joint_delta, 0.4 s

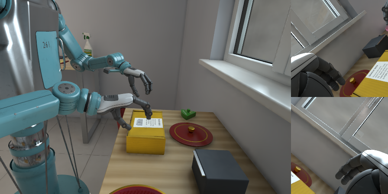R joints -7 44 -28 130 145 44 -106, 440 -217 867, 59 11 -80, 81 -1 59, 57, tips 16 10 125, 21 82 125, 4 82 125. L joints 25 29 -41 112 28 -41 14, 492 45 866, 29 -35 -89, -72 53 -44, 40, tips 15 -19 125, 22 -74 126, 4 -74 125. Torso joints 301. Base. Camera 377 -707 1134, 16 92 -35, 99 -15 4

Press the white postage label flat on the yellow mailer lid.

R482541523518517499510499t499501500i500500500m500500500 L495509519523476470514499t500500500i500500500m500499500
